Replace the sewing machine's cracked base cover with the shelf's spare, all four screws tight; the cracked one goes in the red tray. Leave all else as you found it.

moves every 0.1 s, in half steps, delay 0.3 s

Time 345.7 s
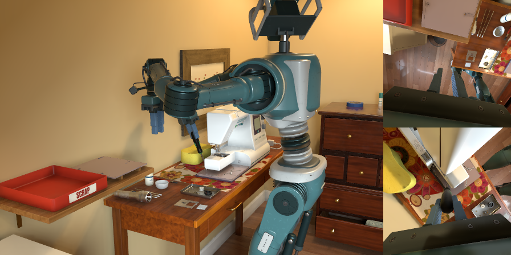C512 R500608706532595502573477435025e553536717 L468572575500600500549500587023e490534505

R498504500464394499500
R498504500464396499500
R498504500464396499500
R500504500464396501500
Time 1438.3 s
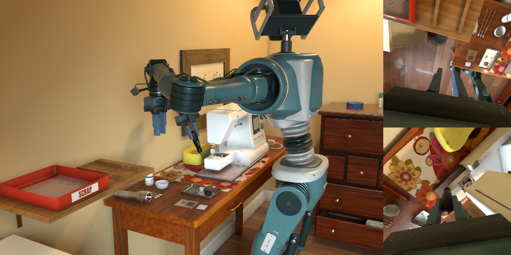C512 R499608706531595502573474564025e554540717 L470573573500600501547500588024e494531503

R498500500480440498500
R500500500494478499500
hold
R502498500500500500500
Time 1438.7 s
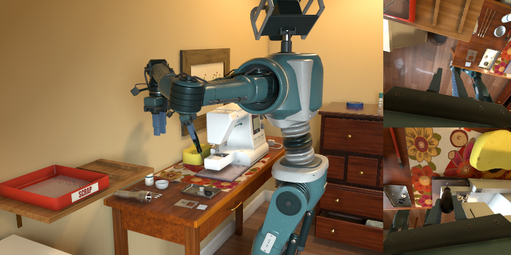C512 R499608706532595502508495600025e554541716 L470573573500600501547500588024e494531503

hold
R500500500
hold
R498500498
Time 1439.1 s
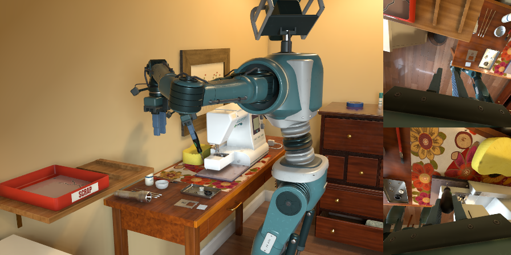C512 R499608706531595502506495600025e554541716 L470573573500600501547500588024e494531503

hold
R500504498
R502506500
hold
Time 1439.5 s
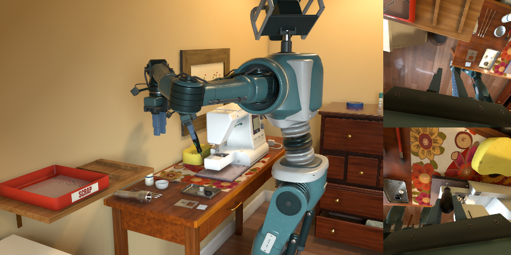C512 R499608706532595502506495600025e554541716 L470573573500600501547500588024e494531503

hold
R500504502514542503500
R500504502530586503500
R502504502534604503500e500494502
R502504502536604503500
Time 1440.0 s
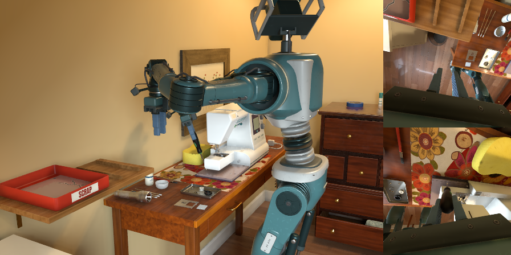C512 R499609706532595502510494599025e554541716 L470573573500600501547500588024e494531503

R502504502536604503500
R502504502536604503500
R504504502537606505500
R504504502537606505500
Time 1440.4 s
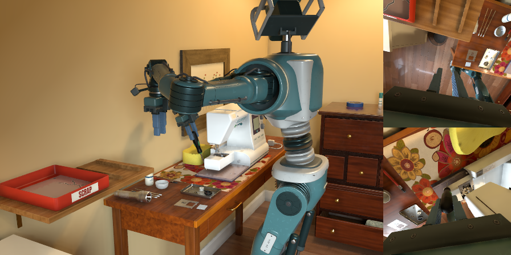C512 R499609706532595503575473561025e553540716 L470573573500600501547500588024e494531503

R502504502536604503500
R502504502534604503500
R504504500536604503500
R504504500536604503500
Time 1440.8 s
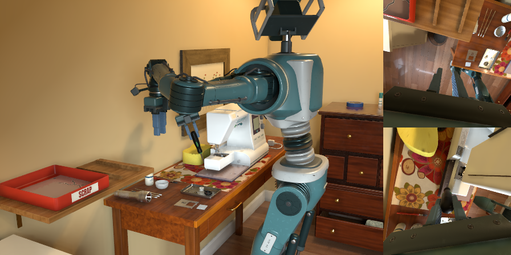C512 R499608706532595503593469482025e554540716 L470573573500600501547500588024e494531503

R502504500536606503500
R502504500536606503500e500492500
R502504500536604503500
R502504500536604503500
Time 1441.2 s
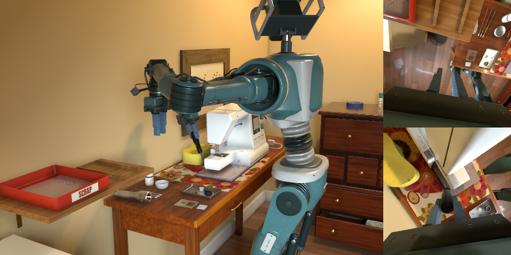C512 R500608706532595503551485415025e554540717 L470573573500600501547500588024e494531503

R502504500536604503500
R502506500536604503500
R500506500536604503500
R500506500536604503500
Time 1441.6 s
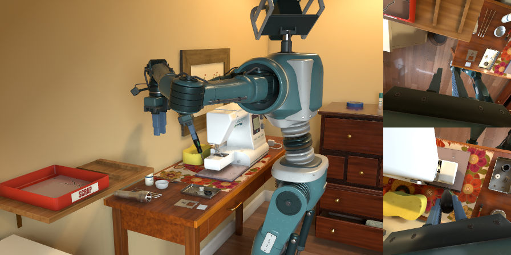C512 R500608706532595502475511404025e554538717 L470573573500600501547500588024e494531503

R500506500536604503500
R500506500536604503500
R500506502536604503500
R500506502536604503500e502490500
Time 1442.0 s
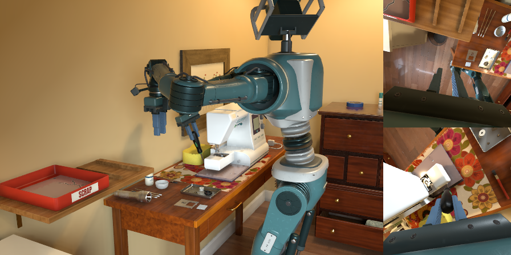C512 R499608705532595502416529455025e553538716 L470573573500600501547500588024e494531503

R502506502534604503500
R500506502536604503500
R500506502536604503500
R502504504532598503500
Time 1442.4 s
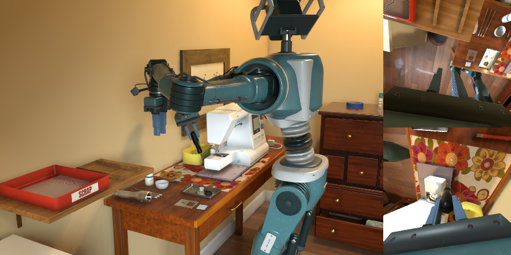C512 R499609705532595502411529535025e553537716 L470573573500600501547500588024e494531503

R502500504520562502500
R502498502506514499500
R502496500488460499500
R502496500472418499500
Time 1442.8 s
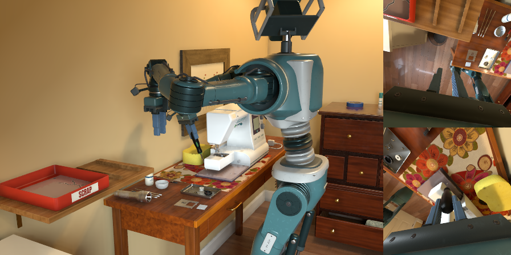C512 R499609706531595502458512590025e553536716 L470573573500600501547500588024e494531503

R500498500466400497500
R500500498466396497500
R500500498466396497500
R500498500466396497500
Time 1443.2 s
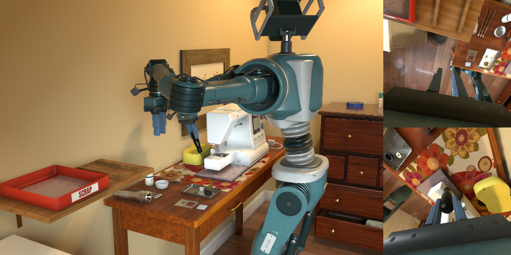C512 R499608706531595502435520573025e553536717 L470573573500600501547500588024e494531503

R502498500466396497500
R502500500466396497500
R502500500464396497500
R500500502464396497500
